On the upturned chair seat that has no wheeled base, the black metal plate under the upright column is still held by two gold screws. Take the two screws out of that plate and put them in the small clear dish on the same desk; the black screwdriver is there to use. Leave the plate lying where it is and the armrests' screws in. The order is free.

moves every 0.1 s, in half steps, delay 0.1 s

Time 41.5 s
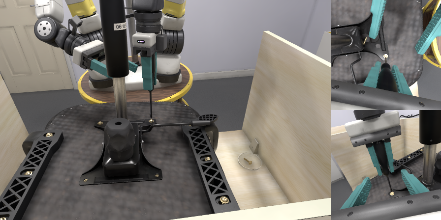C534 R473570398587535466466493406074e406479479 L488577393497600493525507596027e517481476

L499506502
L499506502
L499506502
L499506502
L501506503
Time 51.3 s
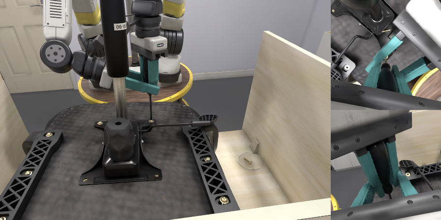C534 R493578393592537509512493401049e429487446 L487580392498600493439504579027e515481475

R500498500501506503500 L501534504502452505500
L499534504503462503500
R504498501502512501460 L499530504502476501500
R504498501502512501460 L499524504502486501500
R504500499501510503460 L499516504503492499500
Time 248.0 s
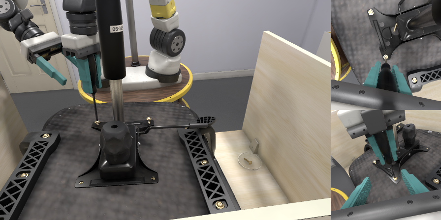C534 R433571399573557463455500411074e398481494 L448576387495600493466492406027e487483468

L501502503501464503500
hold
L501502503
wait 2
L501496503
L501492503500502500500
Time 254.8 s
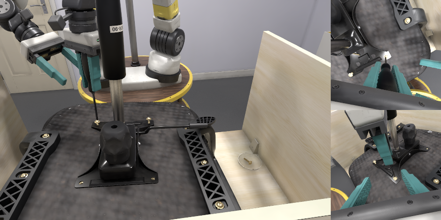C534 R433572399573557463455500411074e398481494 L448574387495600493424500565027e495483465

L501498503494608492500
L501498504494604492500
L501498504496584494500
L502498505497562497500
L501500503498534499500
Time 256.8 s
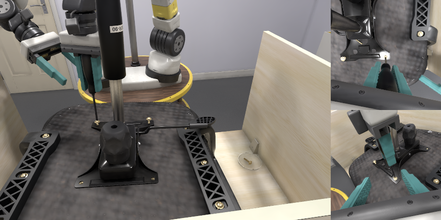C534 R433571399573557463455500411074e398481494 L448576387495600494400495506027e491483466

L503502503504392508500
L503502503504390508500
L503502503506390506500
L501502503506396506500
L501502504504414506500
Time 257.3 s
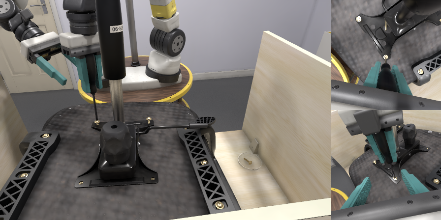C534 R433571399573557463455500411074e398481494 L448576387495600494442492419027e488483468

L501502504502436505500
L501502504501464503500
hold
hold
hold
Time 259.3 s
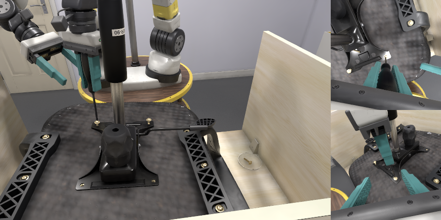C534 R433572399573557463455500411074e398481494 L447575387495600493417500556027e493483465

L501498504494608494500
L501498504494606494500
L501498504496602492500
L501498504496586494500
L501498503497562497500
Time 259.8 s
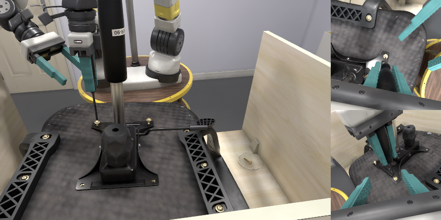C534 R433572399573557463455500411074e398481494 L447574387495600494501507600027e497484463

L503498503498534499500
hold
hold
hold
L499500502
L499502502
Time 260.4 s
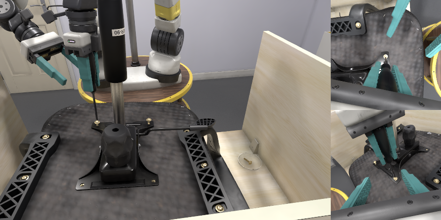C534 R433571399573557463455500411074e398481494 L448575387494600493522508597027e498484463

L499506502
L501508503500496500500
L501506503500478500500
L501502503501454503500
L502502501504424506500e483500505
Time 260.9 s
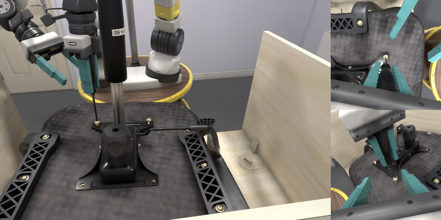C534 R433571399573557463455500411074e398481494 L447576387495600493511508599027e498484463

L503502499506402508500
L502502501506394506500
L502502501504392506500
L504502501504392508500
L504502501506392508500
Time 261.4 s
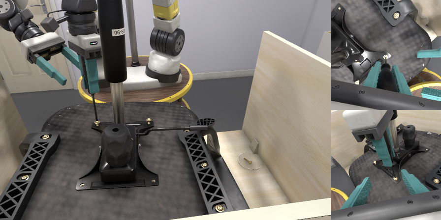C534 R433571399573557463455500411074e398481494 L447576387495600493428501569027e494484464

L504502501506390508500
L504502501506390506500
L503502503504392506500
L503502503504392506500
L503502503506392508500
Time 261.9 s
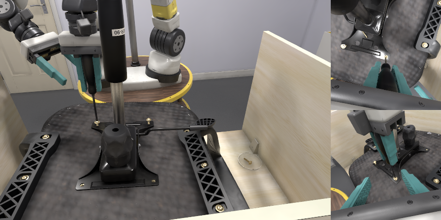C534 R433572399573557463455500411074e398481494 L448576387495600493403494476027e490483466

L503502503506392508500
L503502503506392506500
L501502504504396506500
L501502504504412506500e478500507
L501502504502436505500
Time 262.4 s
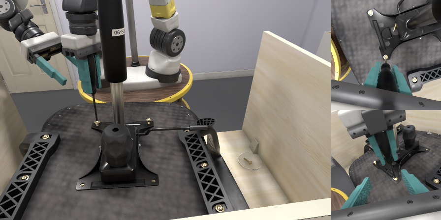C534 R433572399573557463455500411074e398481494 L448576387495600493466492406027e487483468

L501502503501464503500
hold
hold
L501496503
L501492503500504500500
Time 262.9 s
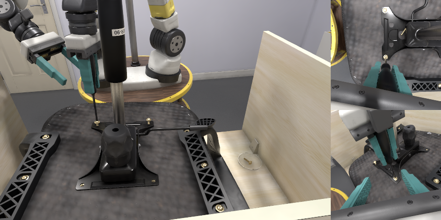C534 R433571399573557463455500411074e398481494 L448576387495600493488493401027e484483469

L503490503498522499500
L503492503497548497500
L503496503497574497500
L502498501496594494500
L502498501494604494500
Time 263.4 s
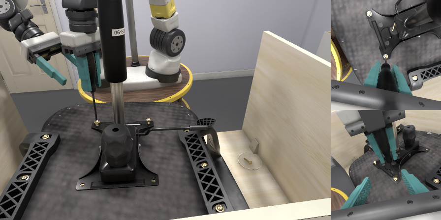C534 R433571399573557463455500411074e398481494 L448575387495600493447491416027e487483469

L502498501494606494500
L502498501494606492500
L501498503494606492500
L501498503496608492500
L501498503496608494500
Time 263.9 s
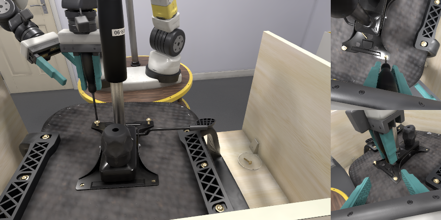C534 R433572399573557463455500411074e398481494 L448575386495600493400495500027e491483467

L501498503494606494500
L501496504494606494500
L501498504494606494500
L501498504494608494500
L501498504494608492500
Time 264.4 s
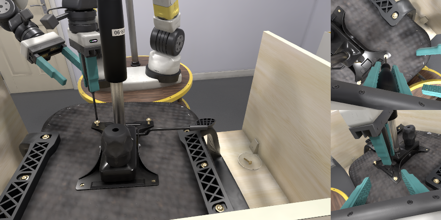C534 R433571399573557463455500411074e398481494 L448574387495600493446503584027e495484465

L501498504494602492500e505502493
L501500504496584494500e502502494
L501498503497562497500
L501500503498534499500
L501502503498512499500
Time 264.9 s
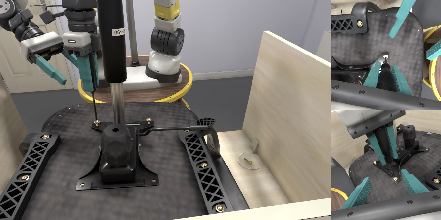C534 R433572399573557463455500411074e398481494 L447574387495600493520508598027e497484463

L501506503
L501508503500496500500
L502506501501476503500
L502502501503452503500
L502502501504424506500
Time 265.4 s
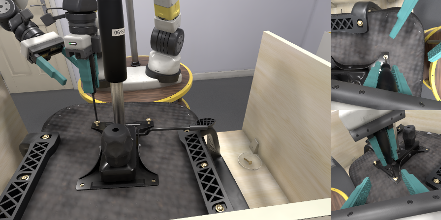C534 R433571399573557463455500411074e398481494 L447576387495600493511507599027e497484463

L502502501504404506500
L502502501504394506500
L502502501504390506500
L504502501504390508500
L504502499506392508500
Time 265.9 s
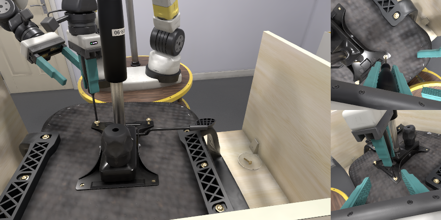C534 R433571399573557463455500411074e398481494 L447576387495600493428501569027e494484464

L504502501506392506500
L504502501504390506500
L503502503504390506500
L504502501504392506500
L503502503504392506500e476500508
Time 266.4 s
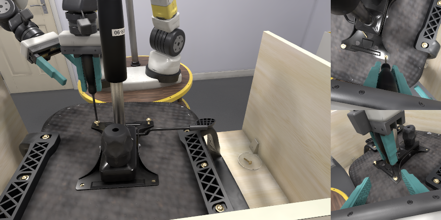C534 R433571399573557463455500411074e398481494 L448576386495600493403493476027e491483466

L503502503504392508500
L503502503504392508500
L501502503506394506500
L501502503504412506500
L501502504503436503500
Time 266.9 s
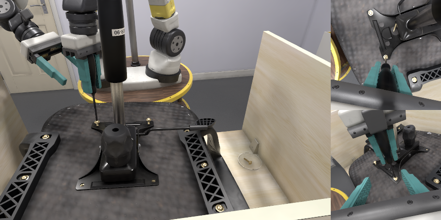C534 R433572399573557463455500411074e398481494 L448576387495600494466492406027e486483468

L501502504501464503500
hold
hold
L501496503
L501492503500504500500
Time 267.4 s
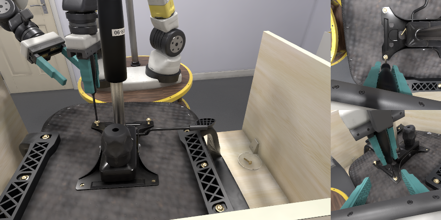C534 R433572399573557463455500411074e398481494 L448576387495600493488493401027e484483469

L501490503498524499500
L503492503497548497500
L503496503496574494500
L501498503496594494500
L502498501494604494500
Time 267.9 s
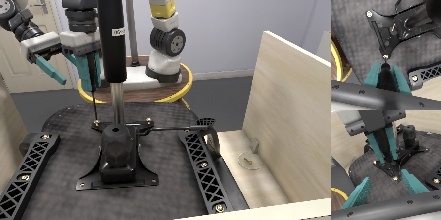C534 R433571399573557463455500411074e398481494 L448574387495600493447492416027e486483469

L502498501494606494500
L501498503494606494500
L501498503496606494500
L501498503494606492500
L499498502494606492500
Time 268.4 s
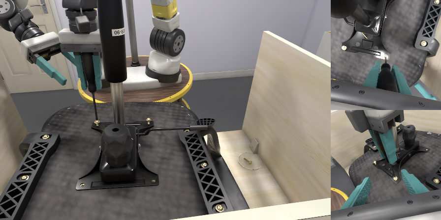C534 R433571399573557463455500411074e398481494 L448574386495600493400495500027e491483467

L501498503494608492500
L501498504496608494500
L501498504496606494500e506502494
L501498504494606494500
L501498504494608494500
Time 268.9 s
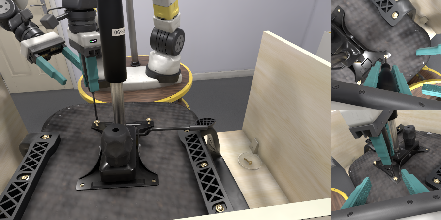C534 R433572399573557463455500411074e398481494 L447574387495600494446503584027e494484465

L501498504494604494500
L501498503496584494500
L501498503495562496500
L501500503497534497500
hold
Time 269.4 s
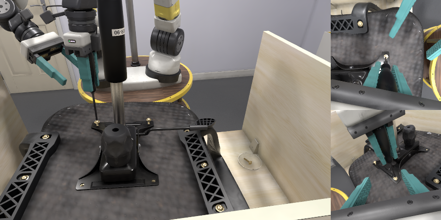C534 R433572399573557463455500411074e398481494 L447574387495600493521508598027e497484464

L501506503
L501508503502496501500
L502506501501478503500
L502502501501452503500
L502502501502424505500
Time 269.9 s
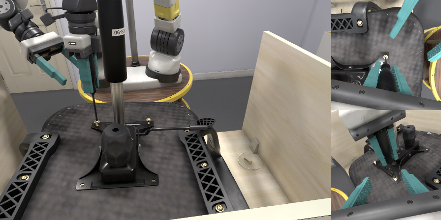C534 R433571399573557463455500411074e398481494 L447576387495600493511507599027e497484463

L502502501504404506500
L504502499506394508500
L504502501504390506500
L504502501504390506500
L504502501504392506500
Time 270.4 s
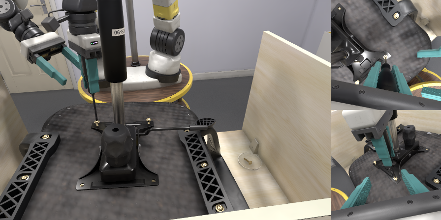C534 R433571399573557463455500411074e398481494 L447576387495600493428501569027e494484464

L504502501506392506500
L504502501504390506500
L504502501504390506500e478500509
L504502501504392506500
L503502503504392506500
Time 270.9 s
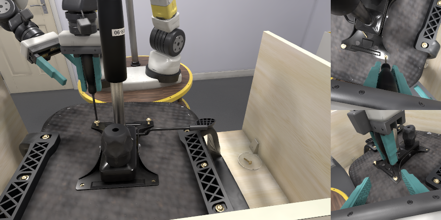C534 R433571399573557463455500411074e398481494 L448575386495600494403493476027e490483466

L503502503504392508500
L503502503504392508500
L501502503504394506500
L501502504504412506500
L501502504502436505500
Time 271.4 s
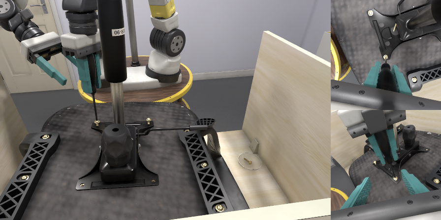C534 R433571399573557463455500411074e398481494 L448575387495600493466492406027e486483469

L501502503501464503500
L501502503
hold
hold
L501496503
L501492503500504500500
